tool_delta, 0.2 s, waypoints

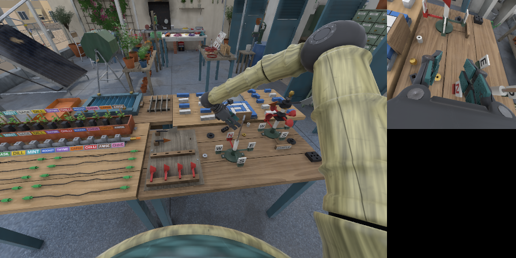R 253 535 660, 75 66 -2, -3 0 -100, 50. Base. Camera 676, 0 66 75, 100 0 0

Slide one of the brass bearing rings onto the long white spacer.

R511458592491501508500 B500500500
